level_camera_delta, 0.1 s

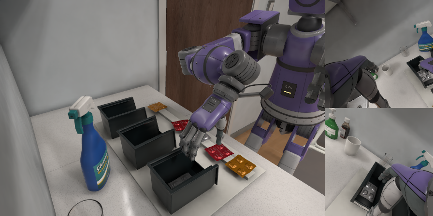R 115 359 406, 0 100 -1, -83 -1 -56, 87, tips 15 -4 124, 21 98 125, 4 98 125, -13 98 122. L 259 129 286, 0 100 0, 76 0 65, 96, tips 15 12 123, 21 -106 124, 4 -106 125, -13 -107 122. Base. Camera 492, 0 51 86, 100 0 0

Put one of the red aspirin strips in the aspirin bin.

R527481529501504499501t500500500i500501500m500501500r500501500 L500500500 B500500500
